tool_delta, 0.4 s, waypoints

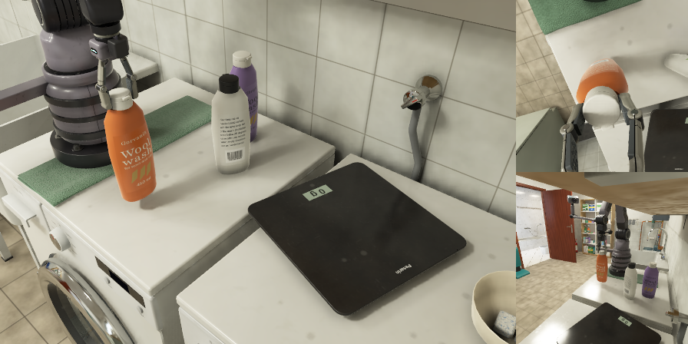R -242 365 701, -2 100 3, 69 -1 73, 40. Camera 1469, 0 61 80, 100 1 0

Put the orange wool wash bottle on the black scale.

R357561482501500498490
